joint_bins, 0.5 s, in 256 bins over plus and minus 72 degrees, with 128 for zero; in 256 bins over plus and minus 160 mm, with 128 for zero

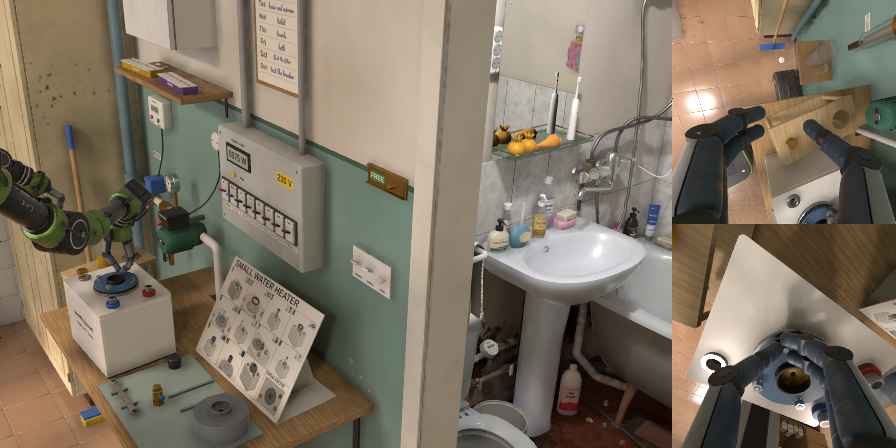R joints -28 40 49 39 -90 89, 591 127 235, 0 -1 -100, 48 -88 1, 0, tips 0 -10 145, 12 5 145, -12 9 146. L joints 33 6 111 37 -75 121, 550 439 322, 31 14 -94, 87 -44 22, 42, tips 0 30 146, 12 -28 146, -12 -29 147. Torso joints 841. Base. Camera -408 -1610 1207, 68 62 -40, 67 -74 1

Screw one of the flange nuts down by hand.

120 112 156 80 169 234 0 128 128 128 128 128 128 128 128 128 128 128 128 128 128 128 85 128 128 128 128 128 128 128 128 128 128 128 128 128
